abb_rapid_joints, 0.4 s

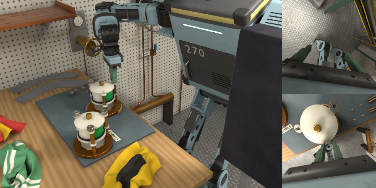R joints 99 74 -83 135 84 -89 82, 341 -312 948, 0 0 -100, -36 -93 0, 24. L joints -25 8 3 136 -156 84 -155, 153 221 708, 8 -29 -95, 37 -88 30, 110. Torso joints 450. Base. Camera 976 542 1487, -59 -63 -51, -72 69 -3
T_ROB_R: MoveAbsJ [99.0,74.3,-83.1,135.2,84.2,-89.1,81.9], vmax, fine, tool0;
T_ROB_R: g_MoveTo 24.1;
T_ROB_L: MoveAbsJ [-25.4,7.8,2.7,136.2,-155.9,83.6,-154.7], vmax, fine, tool0;
T_ROB_L: g_MoveTo 110.0;
Set_torso [450.3];
Set_base [0.0,0.0,0.0];

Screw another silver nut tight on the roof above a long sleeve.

T_ROB_R: MoveAbsJ [100.4,74.2,-84.2,135.1,84.7,-88.8,135.8], vmax, fine, tool0;
T_ROB_R: g_MoveTo 19.2;
T_ROB_L: MoveAbsJ [-25.4,7.8,2.8,136.4,-155.8,83.7,-154.7], vmax, fine, tool0;
Set_torso [449.2];
Set_base [-0.2,-0.1,0.0];
